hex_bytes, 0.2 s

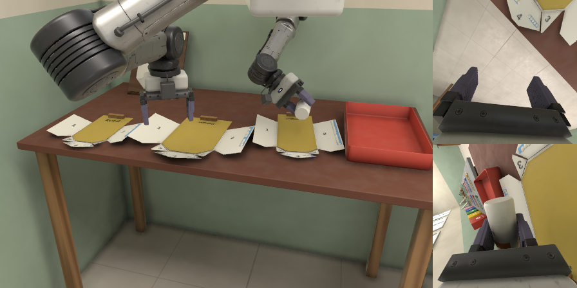R 264 408 1111, 72 57 -39, -52 82 25, 41. L -116 339 867, 0 100 0, 97 0 22, 94. Base. Camera 516, 0 43 90, 100 0 0

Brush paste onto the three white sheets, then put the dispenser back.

81A8617558548029BE9EC800800800800800800000800800800
